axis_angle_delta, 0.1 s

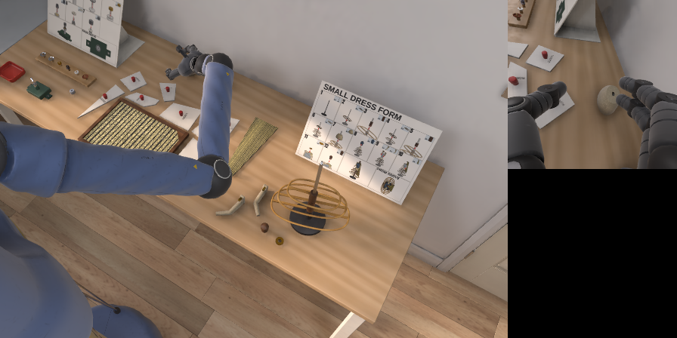R 503 -963 889, 82 -7 -57, 6 -98 20, 79, tips 0 -52 177, 15 50 178, -15 50 179. Base. Camera -601 -327 2087, 38 -36 -85, -69 -73 0

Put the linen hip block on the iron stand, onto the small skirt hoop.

position: -0.4 -3.9 -2.8; rotation: 0.14 0.07 -0.99 7.6; gripper: 7.9; thumb: 0.0 0.0 0.0; index: 0.0 0.0 0.0; middle: 0.0 0.0 0.0
